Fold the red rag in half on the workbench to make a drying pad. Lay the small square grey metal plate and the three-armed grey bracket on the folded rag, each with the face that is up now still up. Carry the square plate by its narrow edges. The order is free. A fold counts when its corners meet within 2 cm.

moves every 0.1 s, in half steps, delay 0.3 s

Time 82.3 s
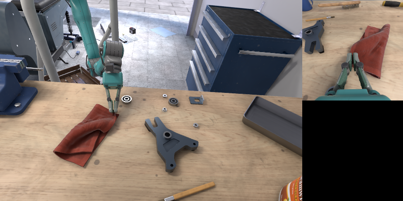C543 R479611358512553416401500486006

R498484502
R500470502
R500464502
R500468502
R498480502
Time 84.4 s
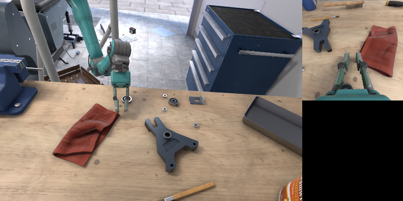C543 R486609360512553416401500486019

R450492406510534500500
R450496406508534499500
R455508413506530499500
R463522424504524501500
R475534447500514500500
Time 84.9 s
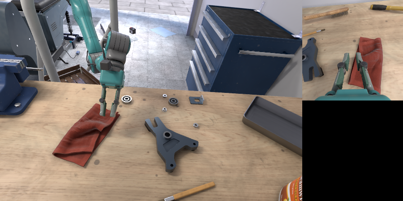C543 R477599341493560421400501509019

R485536469498506500500
R494524489
hold
hold
hold
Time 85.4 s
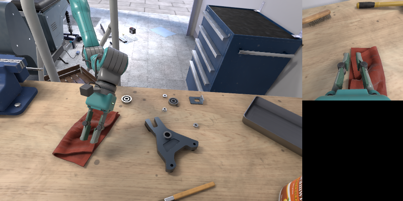C543 R469606322479563425404500527019

R500498502
hold
R502498502
hold
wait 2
R498514498
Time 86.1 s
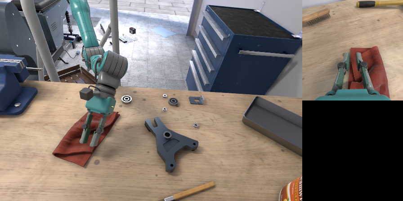C543 R469608322479563425404500527019

R497530493
R497534495
R498524500
R500512502
hold
